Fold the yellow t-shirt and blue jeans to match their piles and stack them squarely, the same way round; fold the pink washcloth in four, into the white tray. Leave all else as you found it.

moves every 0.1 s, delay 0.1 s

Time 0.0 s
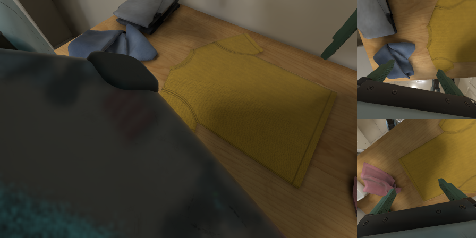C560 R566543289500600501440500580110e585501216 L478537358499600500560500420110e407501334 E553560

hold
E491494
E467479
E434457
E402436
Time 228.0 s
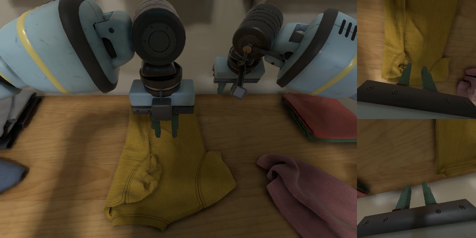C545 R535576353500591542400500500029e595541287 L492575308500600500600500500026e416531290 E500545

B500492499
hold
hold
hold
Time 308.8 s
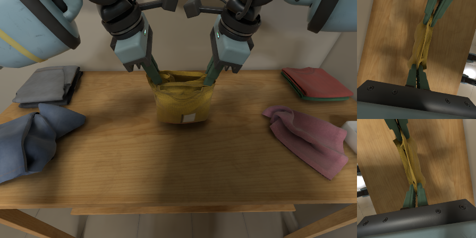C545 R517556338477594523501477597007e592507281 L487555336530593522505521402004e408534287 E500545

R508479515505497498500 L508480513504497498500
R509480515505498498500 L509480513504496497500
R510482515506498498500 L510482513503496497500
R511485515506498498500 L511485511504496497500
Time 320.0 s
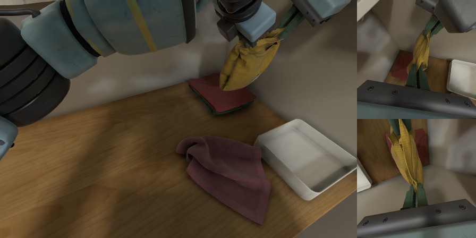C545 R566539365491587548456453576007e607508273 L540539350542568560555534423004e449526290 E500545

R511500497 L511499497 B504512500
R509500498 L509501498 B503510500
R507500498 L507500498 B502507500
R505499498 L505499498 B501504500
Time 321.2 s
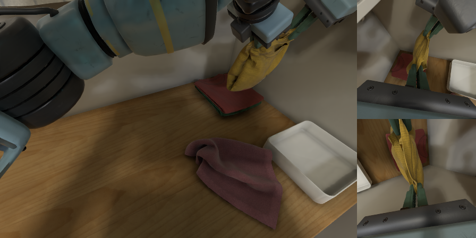C545 R572539364491587548456453577007e610509271 L545539349542568560555534423004e454525289 E500545

hold
hold
hold
hold
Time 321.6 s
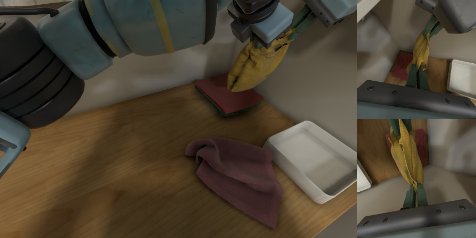C545 R572539364491587548456453577007e610509271 L546539349542568560555534423004e454525289 E500545

hold
hold
hold
hold
R501503499498501499500 L500503499499501499500
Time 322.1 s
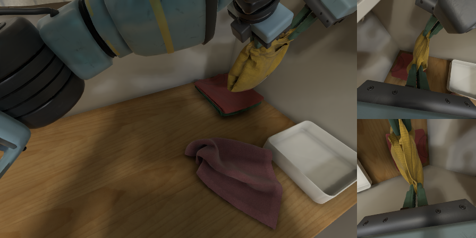C545 R572539364491587548456453577007e610509271 L546539349542568560555534423004e454525289 E500545

R501507497497501499500 L500507498498502499500
R501511497496502498500 L501511498496503499500
R502513496495502497500 L502512498496504498500
R502513496494502497500 L502513497496504498500
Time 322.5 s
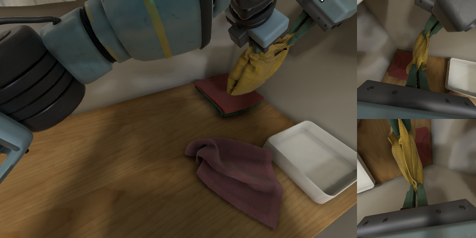C545 R572543363495590544456458580007e610509272 L546542348545570556553530420004e453527290 E500545

R502513496494503497500 L501513497495504498500
R501514496494503497500 L501513497495504498500
R502513496494502498500 L500513498495503498500
R502511496495501498500 L500511498496503498500
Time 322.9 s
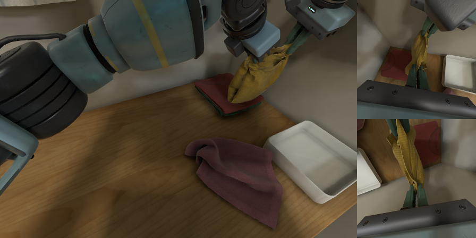C545 R573549361500593536457468584006e607510274 L546548347550572548549522416004e452532291 E500545

R501508497496501498500 L501508498497502498500
R500505499 L501504498
L500501499500501500500
hold
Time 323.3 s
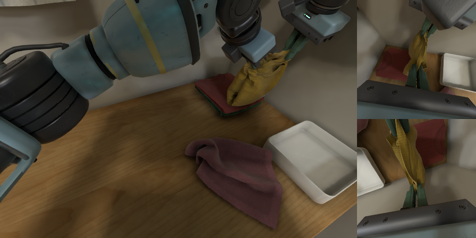C545 R573552360502595531458472586006e606511275 L547551346553573544548518414004e451535291 E500545

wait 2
L500501500
R499502499 L499502500
R499504499 L498504499
R498506500 L497506500500500501500
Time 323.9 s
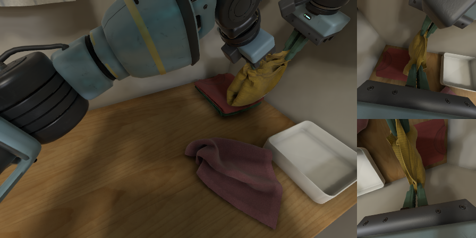C545 R573552360502595531458472586006e606511275 L546552346553573544547519414004e450535291 E500545

R497506500500500501500 L497506500
R497506500 L497506500
R498506501 L497506501500499501500
R497506502500500501500 L496506502
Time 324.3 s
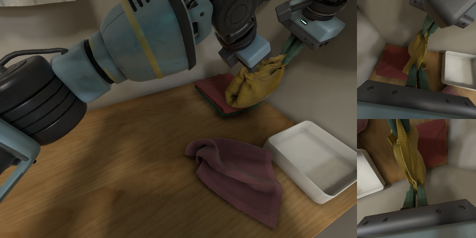C545 R572555360501595531458472586006e607512275 L545554346552573544547519414004e449537292 E500545

R497506502 L497506503
R497506504502500501500 L497506505501500501500
R497506506503500501500 L496506507502500501500
R496505509504500502500 L495505511502499501500
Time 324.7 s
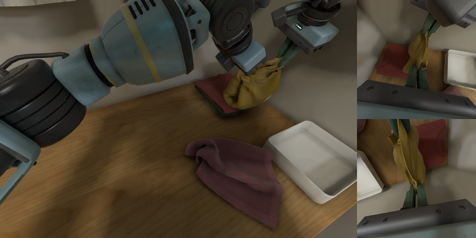C545 R571557361500594533458470586006e607513276 L544557348550574545547520414004e449538292 E500545

R494504514504500502500 L493505514502499501500
R493505517504500502500 L493505516503499501500e497497500
R492505518505500502500 L491505519503499501500e498499500
R491505519505500502500 L491504519503499501500e500503500
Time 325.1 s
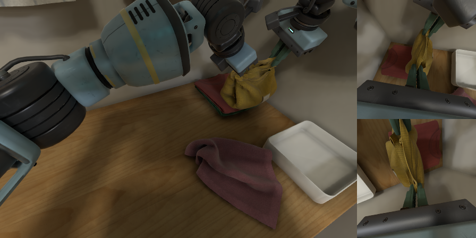C545 R568559366497592538459464584006e605515278 L541559354548573549548524416004e448538292 E500545

R491506518505500502500 L492506518503499501500e500502500
R492508517505500502500 L492508518503499501500e500502500
R493508517505500502500 L492509518503499501500
R493510517504500502500 L492510517503499500500
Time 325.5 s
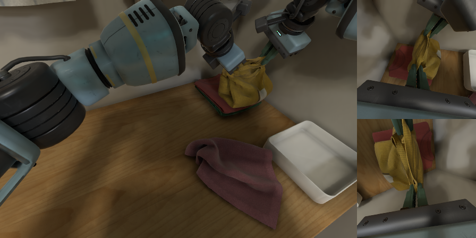C545 R565562374494589545460457581006e601518281 L537562362547571553549529418004e448539292 E500545

R492511517505500502500 L492511517503499500500
R492512516505499502500 L492512516503499501500
R493512516504499502500 L493512515503499501500
R494513515504500502500 L494512514
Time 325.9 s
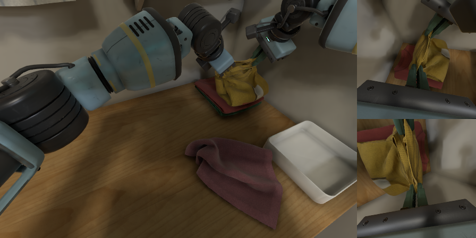C545 R561567382491586550460451577006e598522284 L534567369545569556550532420004e448542292 E500545

R494513513504500502500 L494513514502499500500
R495513512503500501500 L494513512502499500500
R495512511 L494513511502500500500
R495513510502500500500 L495513510502500500500
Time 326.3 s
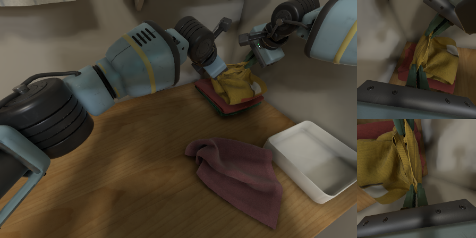C545 R559572388489583555461446575006e594527287 L531572375544568559551535421004e449545292 E500545

R495512509 L496513509
R497513508502501500500 L497513508501499500500
R497512508 L496512508
R497512507501500500500 L496511507501500500500
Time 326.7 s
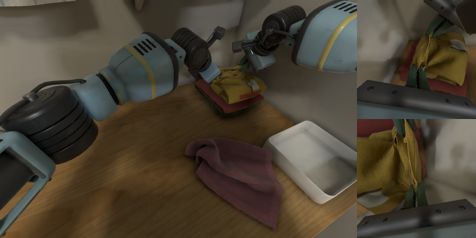C545 R557578392489582557462444574007e590530289 L529578379544566560552536422004e451548291 E500545

R497510506 L497511506501500500500
R497510505501500500500 L498510505
R498509504 L498508504501500501500
R500505503501500500500 L498505503
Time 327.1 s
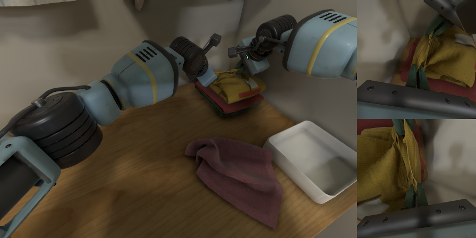C545 R555583394489581557462443573007e587534290 L528583382544566561552537423004e452550291 E500545

L499502501501500500500
R500501500 L500501500
hold
hold
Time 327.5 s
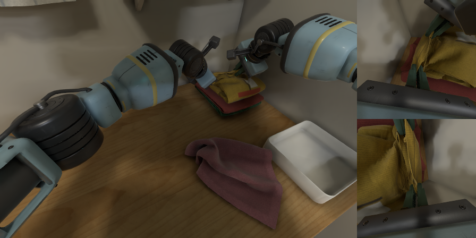C545 R555584395489581558461443573007e586534291 L528584382544565562552538423004e452551291 E500545

hold
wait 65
R501496499 L501495498
R502491497e504491499 L502490496499500500500
R503487495499500500500 L503487494
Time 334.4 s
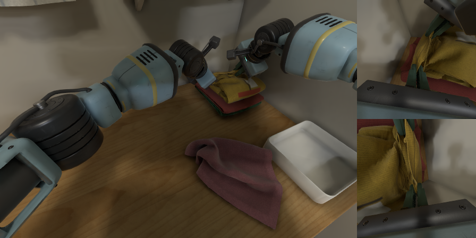C545 R555583394489581558462443573007e587534290 L528583382544565562552538423004e452551291 E500545

R504486493 L504486493499500500500
R504485492499500500500 L504484492499500501500
R504485491499500500500 L505483490499501500500e496488502
R504483490499500501500 L505483489499501500500
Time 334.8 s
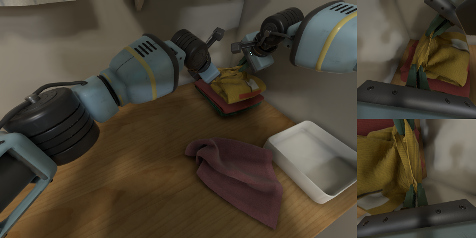C545 R557577392490582557461444573006e590529289 L529577379544566561552537423004e451548291 E500545

R505483488498500500500 L505484488498501500500
R507484487497500499500 L506484486
R507484486496500499500 L507483486498501500500
R507484484496500499500 L507484484497501500500
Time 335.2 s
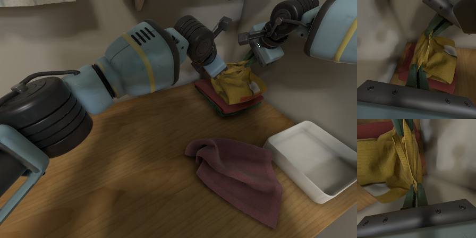C545 R559570387490583554461446575006e595525286 L532570374545568559551535421004e449544292 E500545

R508484482496500498500 L508484481496501500500
R509485481495500498500 L509484481497501500500
R509485480494501498500 L509485480497501499500
R509486480494501498500 L509486480496502499500
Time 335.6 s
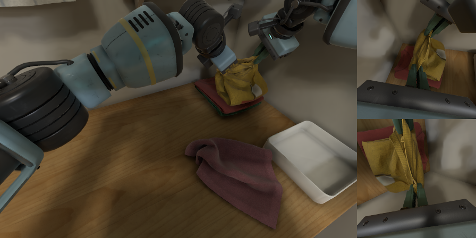C545 R563563379492587549460452578006e599520282 L535563366545570555550531419004e449540292 E500545

R509487481494500497500 L509486481496502499500
R508487481494500497500 L509486481496502499500
R508486481493500498500 L508487481496501499500
R507487481493500498500 L507487482496501499500
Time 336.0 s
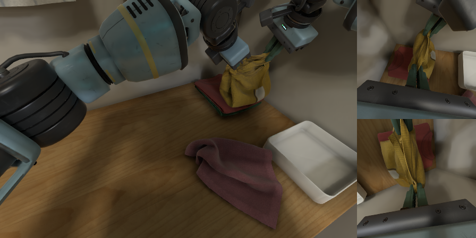C545 R567557370496591541459461582006e602515279 L539557358548572550549526416004e449537292 E500545

R506489483493501498500 L506489483496502500500e501491499
R505493484493501498500 L505492484496502500500e499491499
R505495485493500498500e499492497 L504495485496501499500e499497500
R504498486494500498500 L503497486496501499500e499501500
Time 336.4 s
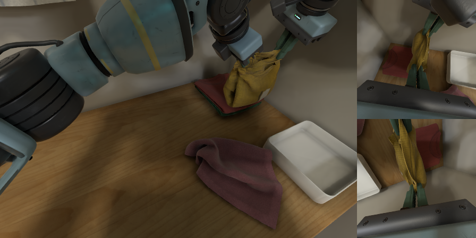C545 R569552363499595532459471586006e603512277 L542552350549575545547520414004e449534292 E500545

R502499488494500499500 L502500488496502500500
R501500489494500499500 L501500489496502500500
R500501490495500499500 L500501490497501500500
R499501492496500499500 L499500492497500500500
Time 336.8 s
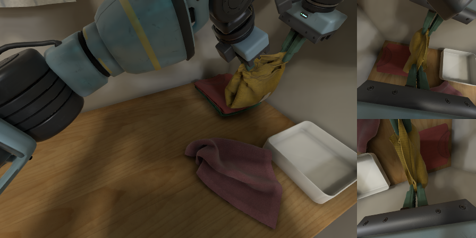C545 R571552357500597523458479588006e603510276 L543552344551577539546515412004e449534292 E500545

R499501493496500500500 L500501493497501500500
R500502496 L500502496
R500503499 L500503498500500501500
R500504500 L499504500
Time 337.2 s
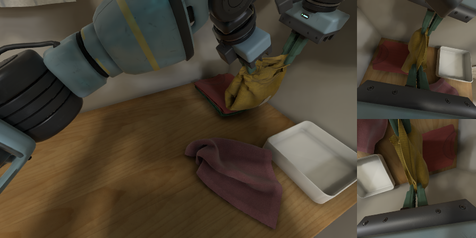C545 R570552354501598518458484589006e604510276 L543552342551578536545512411004e448535292 E500545

R500505500 L500504500
R500505500 L500505500
R500505500 L500505499501500500500
R500505500501500500500 L499505500
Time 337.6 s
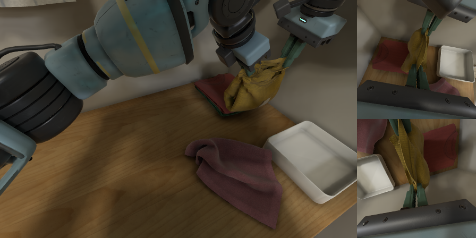C545 R570555354501598518458484589006e604511276 L543554342550578537545513412004e448536292 E500545

R500505500 L499505500
R499505501502500501500 L499505501501500500500
R498505503503500502500 L499505504502499501500
R496505508504500502500 L497505508502499501500
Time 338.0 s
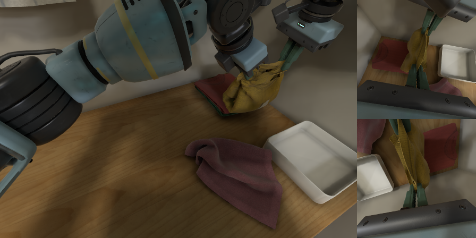C545 R570557354500598520458482589006e605512276 L542556342550578538545514412004e447537292 E500545

R494505513505500502500 L494505512502499501500
R492505516505500502500 L492506517502499501500
R492505518505500502500 L491506519503499501500
R492506519505500502500 L492506518503499501500
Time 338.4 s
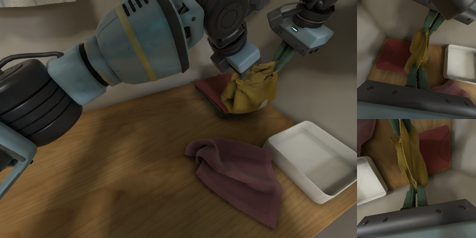C545 R568559359497596527459474587006e605514277 L540559347548577542547518413004e447538292 E500545

R491507519505500502500 L491506518503499501500e498498501
R492507518505500503500 L492508518503499501500
R492509517505500503500 L492508518503499501500
R493510517506500502500 L492510517
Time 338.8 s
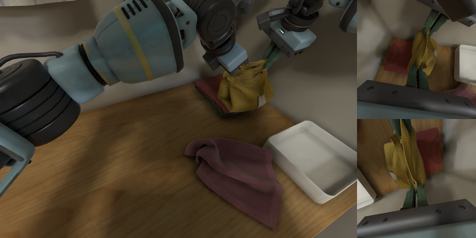C545 R564562367493594534460467585006e601517280 L536561355546576546548522415004e446538292 E500545

R492511517506500502500 L492511516502500500500
R492511516505500502500 L492512516503499500500
R492512516505499502500 L493512516503499500500
R494513515505499502500 L494513515502499500500
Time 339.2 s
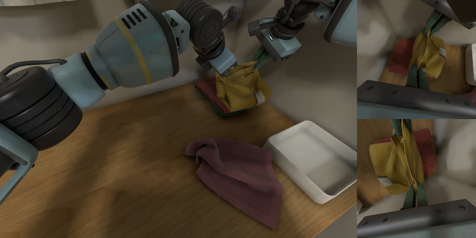C545 R560566375490591541461459582006e599520283 L533566362545575549548525416004e446541292 E500545

R494513514504500502500 L494513514502499501500
R494512513 L494513512502500500500
R495512511501500500500 L494513511
R495513510 L494513511
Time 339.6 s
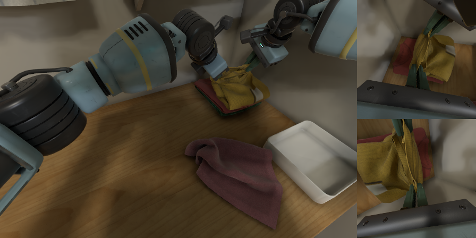C545 R558572381488588545461454580006e595525286 L530572368545573551549528417004e446544292 E500545

R496514510501500500500 L496513510
R496513509 L497513508
R496512508501501499500 L497513507
R496512507 L496512507
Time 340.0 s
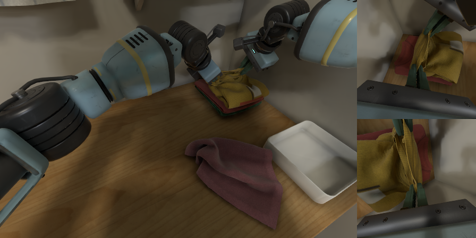C545 R556578385488588546461453579006e590528288 L528577372545573551549528417004e447547292 E500545

R497511507 L496511507501500499500
R498511506 L498511505
R498510505 L498510504
R499505503 L499505503
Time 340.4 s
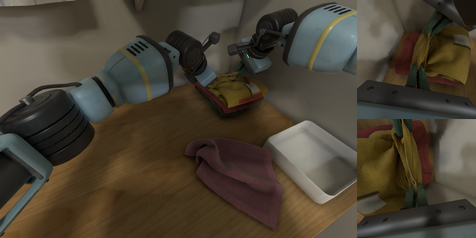C545 R554583388489588546461454580006e586532290 L527583375546572552549528417004e448550292 E500545

hold
hold
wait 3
R500502502501500500500 L499501502
R500503504 L499502504
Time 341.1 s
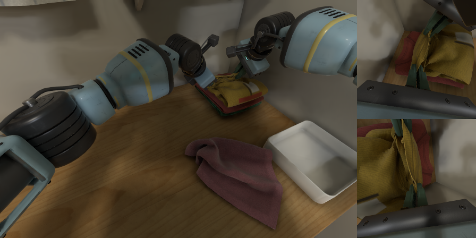C545 R554584389489588546461453579006e585532291 L527584376546572552549528417004e449550292 E500545

R499504505 L499503505
R499504506501500500500 L499503506
R500504507 L499504506501500501500
R500505508501500500500 L499504507
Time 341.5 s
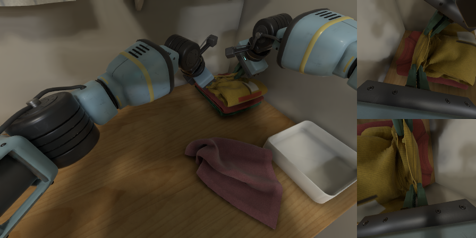C545 R554585390489587547461453579007e583534291 L526585378546572552549528417004e451550291 E500545

R499506508501500500500 L499505508501499501500
R499506508 L498505508
R499507508501500500500 L499505508
R499508509502500500500 L498505509501500500500
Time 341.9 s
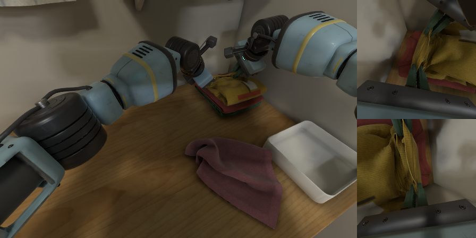C545 R553586393489587548461452579007e579535293 L526586381545572553549530418004e454550291 E500545

R499509509 L499506508
R499510509 L498507508501499501500
R500511508 L498507507
R500512507501500500500 L498508507
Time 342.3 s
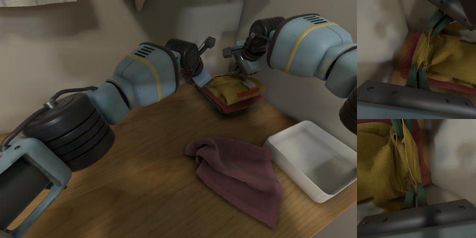C545 R553586396489586550461450578007e574537294 L526587384545571554549531419004e458550290 E500545

hold
hold
hold
hold
hold
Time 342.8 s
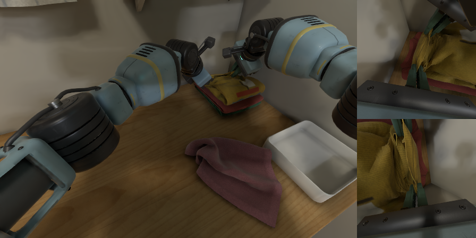C545 R553586397489586550461450577006e573538294 L526587385545571554549531419004e460549290 E500545

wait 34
R500505503 L499502502500499502500
R500500502499500500510 L500498501501499502510
R499499503501500500500 L499497503502499501500
R498498505502500501519 L498497504502499501518
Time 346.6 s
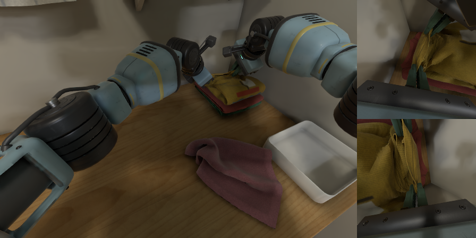C545 R553585396489586550461451578009e573537294 L526586384544571555550532419008e458549290 E500545

R499498505503500501500 L499497504502499500500
R498500506504500501500 L499498506503500499500
R498501507504500502500 L497500507503500499500
R497502508503500502500 L497501507502499500500
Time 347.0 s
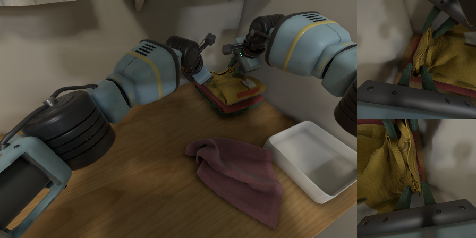C545 R552584398488584554462446575028e573537294 L525585386543569558550535421026e458549290 E500545

R496501509503500502500 L496500508503499500500
R495501510504499502500 L497500508503499500500
R495501510505499502500 L495501509503499500500
R495501509505500502500 L497500508504499500500
